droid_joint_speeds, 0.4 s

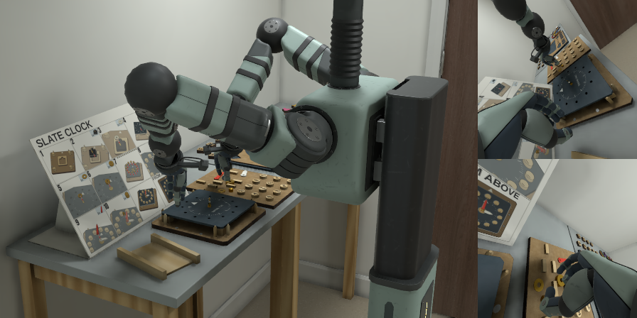R joints 118 12 42 118 71 16 52, 463 -191 49, -1 -1 -100, 74 -67 0, 16, tips 14 19 90, 14 59 91, 5 36 63, -8 34 56. L joints 131 44 38 129 20 -2 -77, 407 111 110, 1 0 -100, -42 91 0, 21, tips 12 -23 104, 17 -56 105, 3 -56 105, -11 -56 102. Torso joints 716. Base. Camera -424 1337 741, 45 -83 -34, -88 -48 0

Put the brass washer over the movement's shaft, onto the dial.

[0.01, -0.36, -0.18, -0.26, -0.08, -0.51, 0.55, 0.80, 0.001, 0.004, 0.002, -0.003, 0.006, 0.003, 0.000, 0.000, 0.000, 0.000, 0.000, 0.004, -0.01, 0.00, 0.00, 0.00, 0.00, 0.01, 0.00, 0.75, 0.000, 0.000, 0.000, 0.000, 0.000, 0.000, 0.000, 0.000, 0.000, 0.000, 0.000, 0.000, 0.003, 0.000, 0.000, 0.000]
